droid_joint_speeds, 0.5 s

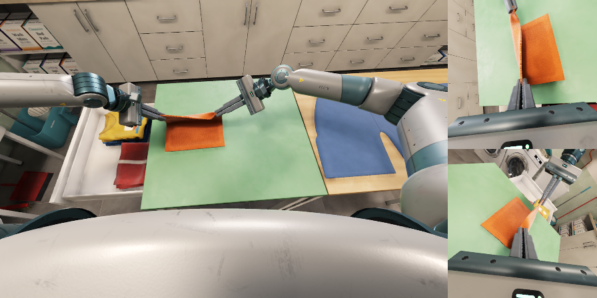R joints 66 38 -88 101 -68 39 87, 554 19 921, -8 81 -57, 76 43 49, 3. L joints 94 63 -120 125 -119 39 -16, 539 247 912, 33 -37 -87, -94 -7 -33, 3. Torso joints 762. Base. Head 0 63. Camera 119 1 1467, 45 0 -89, 0 -100 0

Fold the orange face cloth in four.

[-0.09, 0.05, 0.01, 0.11, -0.16, -0.03, -0.50, 0.97, -0.33, 0.11, 0.11, 0.23, -0.87, 0.08, 0.47, 0.97, 0.003, 0.000, 0.000, 0.000, 0.00, 0.00]
